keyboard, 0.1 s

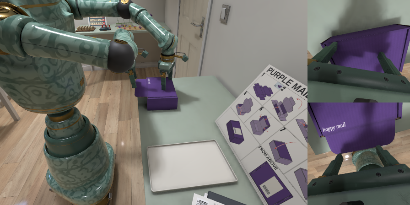R -103 401 761, 15 99 1, 7 -1 -100, 90. L 66 422 779, 2 100 -1, -35 0 -94, 110. Base. Camera 505, -1 58 82, 100 1 0

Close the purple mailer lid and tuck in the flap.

R> d1 f13 L> f2 e1
